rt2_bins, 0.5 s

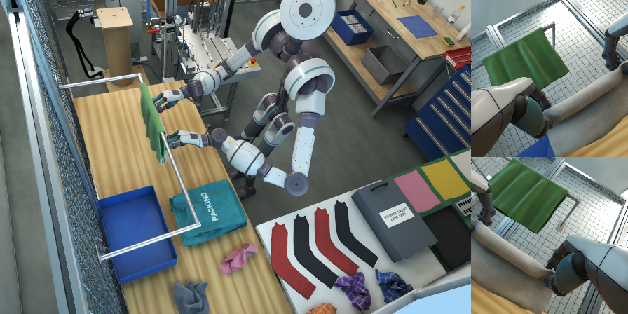R 696 -68 260, 75 11 -65, 65 10 76, 7, tips 23 48 152, 29 76 155, 6 76 154. L 692 167 257, 74 -10 -66, -66 9 -75, 5, tips 23 -53 150, 29 -79 155, 6 -79 153. Base. Camera 995 1077 1669, -35 -44 -82, -91 37 19

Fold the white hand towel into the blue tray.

0 129 143 139 130 113 128 255 128 128 128 128 128 128 128 128 128 129 143 139 126 113 128 255 128 128 128 128 128 128 129 129 128 128 128 128
